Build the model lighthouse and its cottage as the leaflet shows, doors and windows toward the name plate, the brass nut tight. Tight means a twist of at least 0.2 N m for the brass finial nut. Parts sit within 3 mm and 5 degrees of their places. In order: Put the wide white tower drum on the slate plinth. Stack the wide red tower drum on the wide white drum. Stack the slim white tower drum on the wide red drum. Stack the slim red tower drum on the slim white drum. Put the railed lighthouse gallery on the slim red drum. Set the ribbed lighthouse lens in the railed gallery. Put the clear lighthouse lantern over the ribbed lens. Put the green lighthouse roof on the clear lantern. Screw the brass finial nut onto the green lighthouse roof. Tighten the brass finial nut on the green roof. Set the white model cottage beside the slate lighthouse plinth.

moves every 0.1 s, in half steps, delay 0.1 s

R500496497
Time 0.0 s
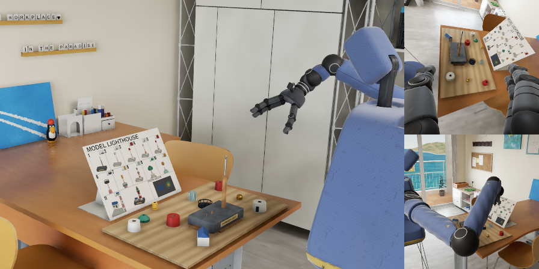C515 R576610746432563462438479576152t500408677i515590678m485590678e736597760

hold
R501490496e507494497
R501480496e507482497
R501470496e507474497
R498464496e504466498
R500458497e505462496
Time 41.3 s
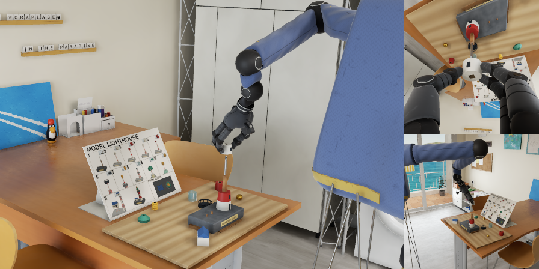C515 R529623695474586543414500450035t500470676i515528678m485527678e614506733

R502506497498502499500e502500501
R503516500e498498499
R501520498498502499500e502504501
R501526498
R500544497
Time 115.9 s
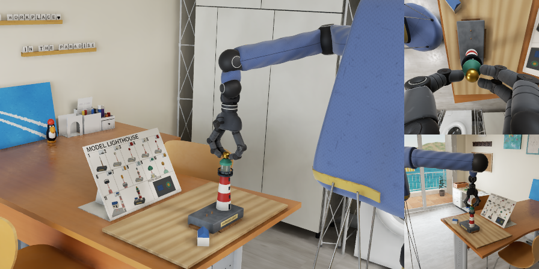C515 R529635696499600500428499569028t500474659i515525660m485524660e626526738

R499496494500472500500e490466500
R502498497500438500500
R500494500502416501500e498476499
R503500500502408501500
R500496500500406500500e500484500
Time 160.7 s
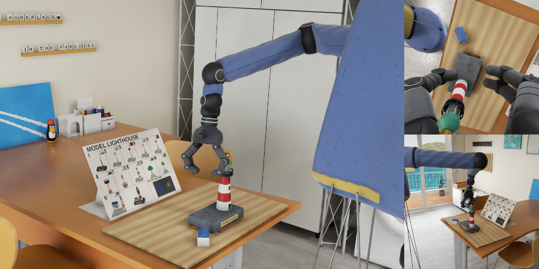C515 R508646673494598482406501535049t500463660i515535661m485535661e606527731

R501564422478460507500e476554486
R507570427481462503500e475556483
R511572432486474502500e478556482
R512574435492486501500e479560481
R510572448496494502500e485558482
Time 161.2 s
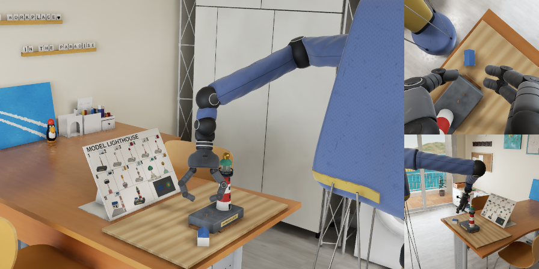C515 R507664653500594465400500502049t500463660i515535661m485535661e598540727

R505564462e487548484
R503546475
R500526483
R500512493
hold
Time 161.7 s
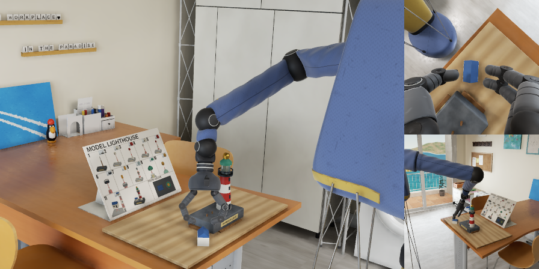C515 R509679644500593463400500499049t500463660i515535661m485535661e595551723

hold
hold
hold
R502514494
R501532491
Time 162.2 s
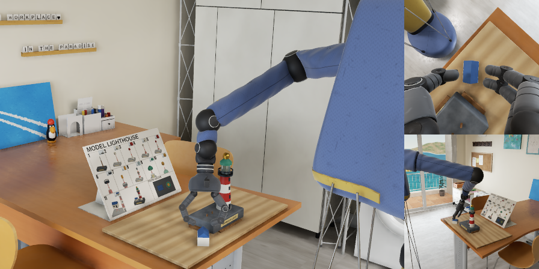C515 R508680644500593463400499499049t500463660i515535661m485535661e595551723

R502544490501498498500
R500544493
R501536496500500500500
R501524496e499514494
R501510498e495504497
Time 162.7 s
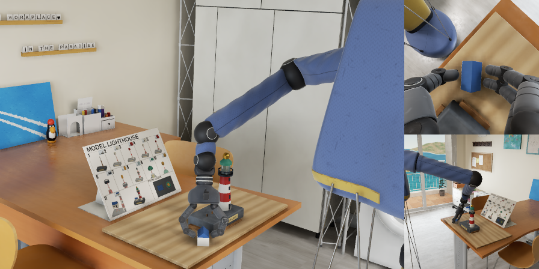C515 R509691643501593463400500498049t500463660i515535661m485535661e593559720

hold
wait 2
Rt500504499i500496499m500496499
Rt500505499i500495499m500495499
hold
Rt500505499i500495499m500494499
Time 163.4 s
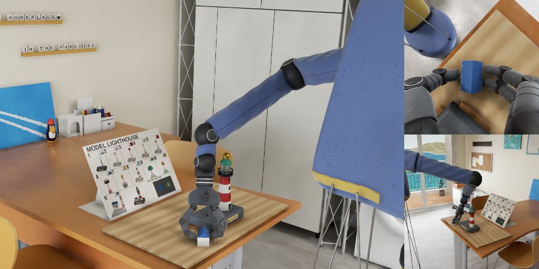C515 R509692643501593463400500498044t500466659i515533660m485532661e593559719

Rt500506500i500495500m500494500
Rt500502500i500495500
Rt500501499i500499500m500498499
Rt500506497i500496498m500495497
Rt500510495i500493497m500492496
Rt500511495i500492496
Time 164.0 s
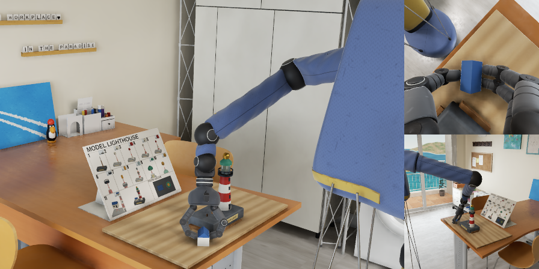C515 R509692643501593463400500498036t500469659i515528660m485528660e593559719

R500494497t500511496i500491497m500491497
R501478498500498500500t500511496
R500460503500492500500
R500450507500470500500
R499448512500446500500e441434483
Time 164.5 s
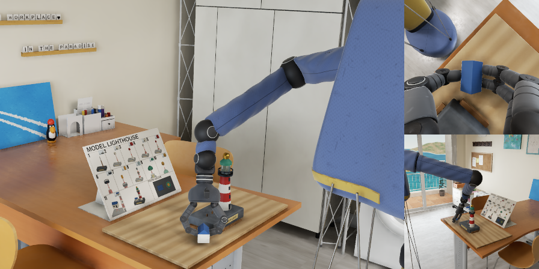C515 R509688643501593463400500496034t500471658i515528660m485528660e593556720

R496450517501434498500e423424470
R496458519501432498500e417430461
R502466521501432498500e424434459
R503470527501432498500e423438453
R504474529501432498500e425444450
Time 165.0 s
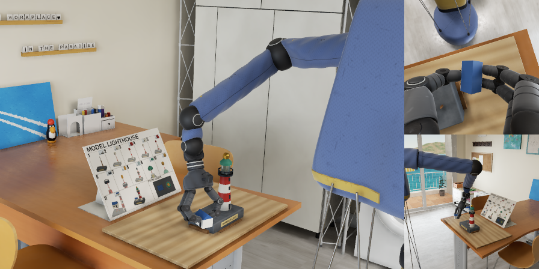C515 R509677648521593469418500443034t500471658i515528660m485528660e576538714

R503476531501432498500e427444447
R505480531501432498500e433446446
R504482532501432498500e446464452
R504486532501432498500e456486462
R507490532501432498500
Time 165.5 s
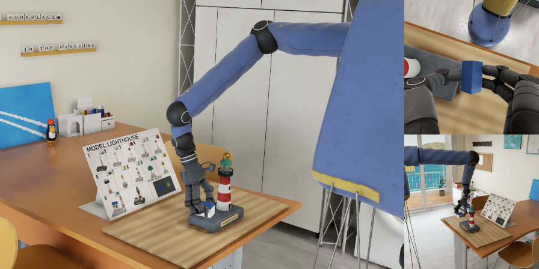C515 R511671657535593487467500406034t500471658i515528660m485528660e560524702

R508492535503432500500
R508494535503432500500
R509498533503432500500e481488482
R509502533500434500500e491496489
R509506529500438500500e491492489
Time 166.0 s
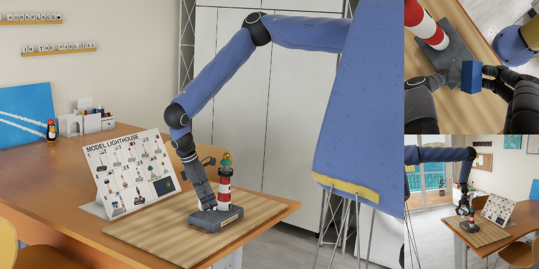C515 R512670668537592511529500404034t500471658i515528660m485528660e553517695

R507508525502444501500e496500495
R507510522502452501500e509516511
R507512522502458501500e509514511
R506516519502468501500
R504518515500478500500
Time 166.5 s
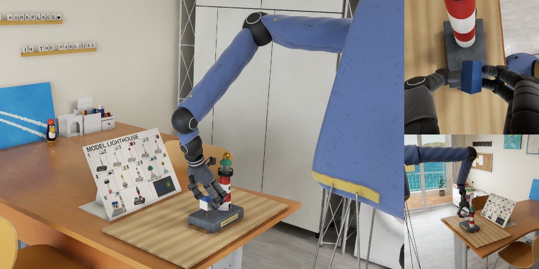C515 R514673676527592527571500430034t500471658i515528660m485528660e554517696

R502516511500488500500
R503510507502494501500e518542523
R502504501e517538521
hold
hold
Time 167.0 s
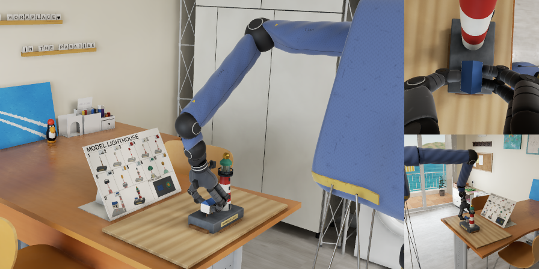C515 R515677679524592530579500438034t500471658i515528660m485528660e557522699

hold
hold
hold
hold
hold
R501500498
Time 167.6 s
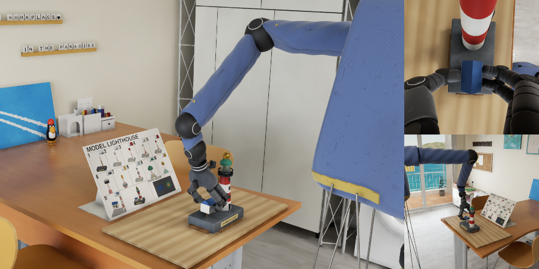C515 R515677679524592531579500438034t500471658i515528660m485528660e556522698

R501502498
R501506498502500501500
R501508498
R501510498
R500510497
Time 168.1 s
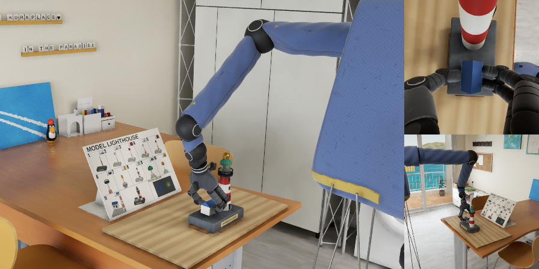C515 R515679679523592531579501438034t500471658i515528660m485528660e556523698

R500510497e502524501
R500508497e505524503
R501504498e505518503
R501502498e502512501
Re500506500
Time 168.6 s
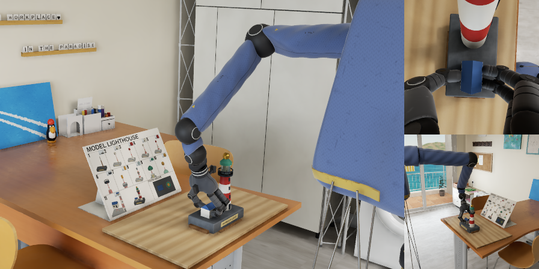C515 R515682679523592531579501438034t500471658i515528660m485528660e557527699

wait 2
Rt500508497i500493497m500493497
Rt500503499i500497499m500497499
Rt500499500i500501500m500501500
Rt500498500i500502500m500502500
Rt500497500i500503500m500503500
Rt500496501i500504500m500504500
Rt500494501i500505501m500505501
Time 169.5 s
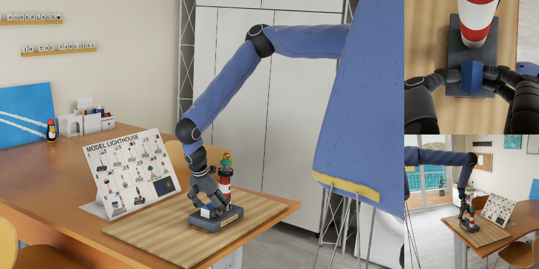C515 R515682679523592531579501438039t500469658i515530660m485530660e557527699

Rt500496501
hold
Ri500501501
R500494497t500498503i500504506m500504506
R500478497t500495507i500504507m500504507
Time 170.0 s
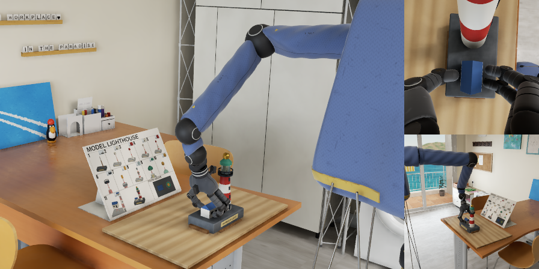C515 R515682679523592531579501438049t500463660i515535661m485535661e557527699

R500458497t500496506i500503505m500503505
R497430493t500490514i500508512m500508512
R493410485502502501500t500483511i500511509m500511509
R488402472505506506500t500478508i500518507m500518507
R487406456511512512500t500482502i500518503m500519503
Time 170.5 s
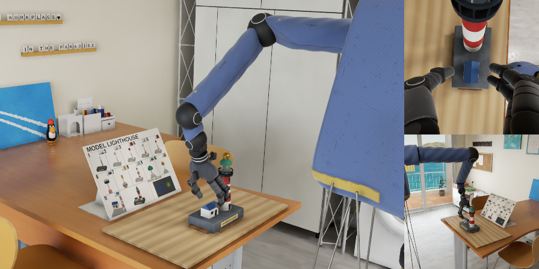C515 R514666678522592532578503438078t500447676i515548676m485548676e559518701

R487410445516516516500i500515502e477436470
R489414439519520518500e456418440
R490422441519520515500e451410427
R491432450515516513500e457414426
R495452465511512508500e470442445
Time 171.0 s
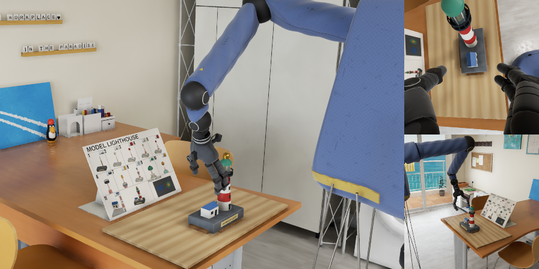C515 R511644664513590543566524429109t500433677i515565678m485565678e552497690

R498470479508508506500
R500488490
hold
R501498498
hold
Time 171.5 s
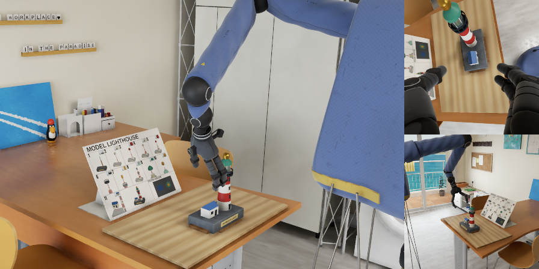C515 R510639661512588546561531427109t500433677i515565678m485565678e548488682

hold
hold
hold
hold
hold
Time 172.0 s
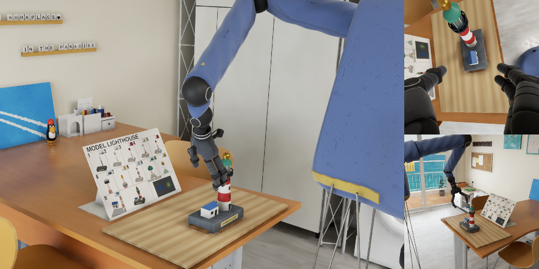C515 R510639661512588546561530427109t500433677i515565678m485565678e548488682

hold
hold
hold
hold
hold
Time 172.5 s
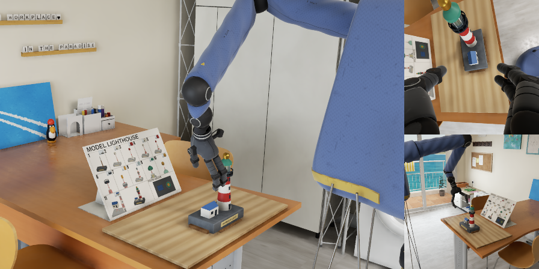C515 R510639661512588546561530427109t500433677i515565678m485565678e548488682

done
